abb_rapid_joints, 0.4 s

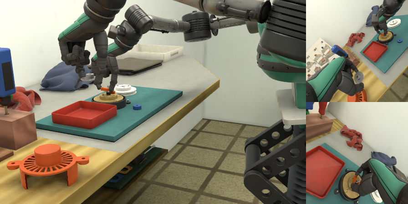R joints 85 13 -77 90 -141 95 -98, 563 37 82, 3 0 -100, 98 -22 3, 15, tips 15 26 125, 15 68 126, 6 43 72, -10 40 64, -22 39 58. L joints 128 86 -105 114 95 -65 3, 479 325 178, 0 1 -100, -90 43 1, 21, tips 15 -21 124, 15 -71 125, 6 -43 71, -10 -41 63, -21 -40 57. Torso joints 228. Base. Camera 170 1009 339, 24 -93 -28, -97 -24 -2
T_ROB_R: MoveAbsJ [85.4,13.2,-77.4,89.9,-141.4,95.0,-98.2], vmax, fine, tool0;
T_ROB_R: g_MoveTo 14.9;
T_ROB_R: Set_thumb [15.1,25.6,124.8];
T_ROB_R: Set_index [14.9,67.6,125.7];
T_ROB_R: Set_middle [6.3,43.5,71.8];
T_ROB_R: Set_ring [-9.9,40.3,64.0];
T_ROB_R: Set_little [-21.5,39.3,57.7];
T_ROB_L: MoveAbsJ [127.5,86.0,-105.1,114.3,95.2,-65.5,3.2], vmax, fine, tool0;
T_ROB_L: g_MoveTo 21.2;
T_ROB_L: Set_thumb [15.2,-21.1,124.3];
T_ROB_L: Set_index [15.1,-71.2,125.2];
T_ROB_L: Set_middle [6.0,-43.3,71.2];
T_ROB_L: Set_ring [-9.7,-41.0,63.2];
T_ROB_L: Set_little [-21.2,-39.6,57.2];
Set_torso [228.0];
Set_base [0.0,0.0,0.0];

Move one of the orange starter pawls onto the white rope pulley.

T_ROB_R: MoveAbsJ [93.5,15.5,-82.3,89.4,-133.6,100.8,-86.1], vmax, fine, tool0;
T_ROB_R: g_MoveTo 11.1;
T_ROB_R: Set_thumb [15.2,28.2,124.4];
T_ROB_R: Set_index [15.0,64.9,124.7];
T_ROB_R: Set_middle [6.2,43.5,72.1];
T_ROB_R: Set_ring [-10.0,40.4,63.9];
T_ROB_R: Set_little [-21.0,39.2,58.2];
T_ROB_L: MoveAbsJ [127.4,85.9,-105.1,114.3,95.1,-65.4,3.2], vmax, fine, tool0;
T_ROB_L: g_MoveTo 6.4;
T_ROB_L: Set_thumb [15.3,-23.9,123.8];
T_ROB_L: Set_index [15.3,-67.8,124.7];
T_ROB_L: Set_middle [6.0,-43.3,71.6];
T_ROB_L: Set_ring [-9.8,-40.6,63.4];
T_ROB_L: Set_little [-20.5,-39.7,57.1];
Set_base [0.0,0.2,0.0];
